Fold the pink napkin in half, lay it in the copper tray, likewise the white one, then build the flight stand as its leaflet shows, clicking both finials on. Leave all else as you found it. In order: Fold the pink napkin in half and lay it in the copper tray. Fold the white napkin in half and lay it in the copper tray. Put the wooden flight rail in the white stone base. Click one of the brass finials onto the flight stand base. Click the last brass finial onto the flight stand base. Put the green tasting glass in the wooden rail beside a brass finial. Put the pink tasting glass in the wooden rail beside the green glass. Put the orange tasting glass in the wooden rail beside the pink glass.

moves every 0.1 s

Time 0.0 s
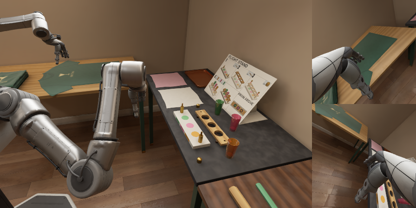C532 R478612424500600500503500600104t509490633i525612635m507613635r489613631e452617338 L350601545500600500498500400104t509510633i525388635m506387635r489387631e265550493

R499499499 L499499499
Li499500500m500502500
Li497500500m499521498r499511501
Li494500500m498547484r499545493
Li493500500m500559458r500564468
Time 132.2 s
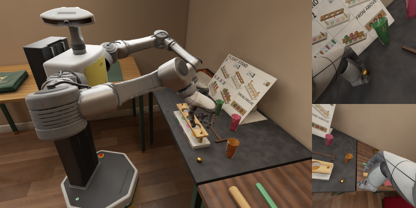C532 R541608389500600500598500482019t514526634i516576635m507547580r489544571e446556335 L574662517500600500400500494012t515471635i517432636m507453580r489457571e506580586

Li500506500
Lt500496499i500503499
Lt501490498i501507497m500500498r500500498
Lt501484496i502513495m500500496r500500497
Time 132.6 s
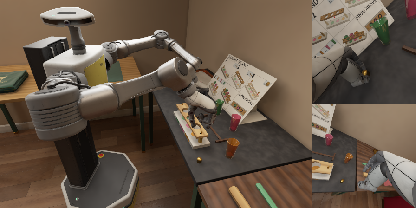C532 R541608389500600500598500482019t514526634i516576635m507547580r489544571e446556335 L574662517500600500400500494009t515470634i517436635m507453579r489457570e506580586

Lt502482495i503516494r500500497
L499496500t501483495m500500497r500500497
L499493500t501483495m500500497r500500497
L499487500t501483495m500500497r500500497
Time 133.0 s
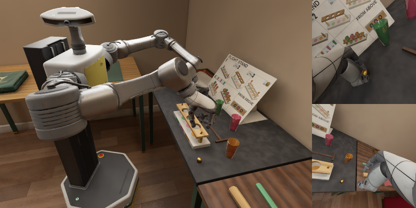C532 R541608389500600500598500482019t514526634i516576635m507547580r489544571e446556335 L574660517500600500400500494008t515468634i518436635m507453575r489456566e506579586

L499483501t501483495m500500497r500500497
L499483501t501483495m500500497r500499497
L499487501t501483495m500500497r500499497
L499492500t501483495m500500497r500499497
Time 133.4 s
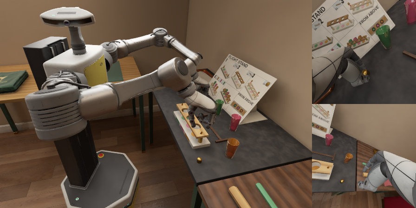C532 R541608389500600500598500482019t514526634i516576635m507547580r489544571e446556335 L574655517500600500400500494008t515468634i518436635m507453572r489456563e505576587

Lt501483495m500500497r500499498
Lt501483495m500499497r500499498
Lt501483495r500499499
L498499499t501483495r500499499
L494497495t501483495
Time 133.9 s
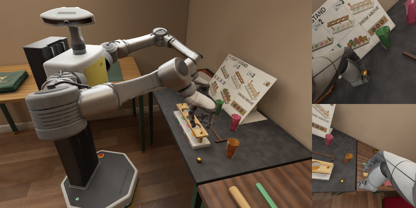C532 R541608389500600500598500482019t514526634i516576635m507547580r489544571e446556335 L574654517500600500400500494009t515468634i518436635m507452568r489454560e505576587

L488493489t501483495
L478487480t501483495
L470483472t501483495
L465480467t502483495
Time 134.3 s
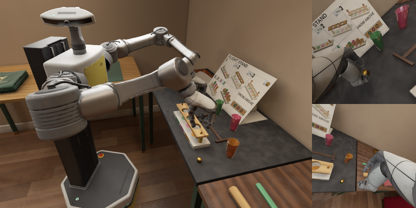C532 R541608389500600500598500482019t514526634i516576635m507547580r489544571e446556335 L566650509500600500400500494009t515468634i518436635m507452568r489454560e506574585

L463479465t502483495e510487480
L463478464t502483495
L463479464t502483495
L462483464t502483495
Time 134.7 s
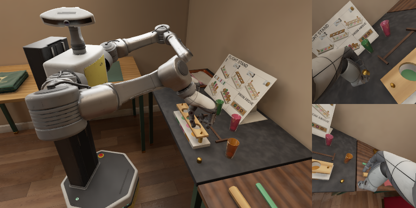C532 R541608388500600500598500482019t514526634i516576635m507547580r489544571e446556335 L553643497501600500400501494009t515468634i518436635m507452568r489454560e510568577

L464487466t502483495
L471493473t502483495
L479498481t502483495
L488501490t502483495
